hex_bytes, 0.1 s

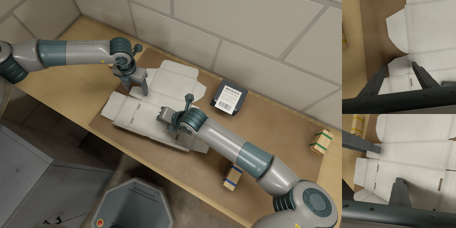R -60 732 262, -48 81 33, 78 57 -26, 0. L -168 722 397, 1 100 -1, 94 -1 -34, 79. Base. Camera 764, -1 93 36, 100 1 0

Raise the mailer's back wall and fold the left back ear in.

7FE7FB802800800800FFF7FB82D8017A67F57E9692800800800
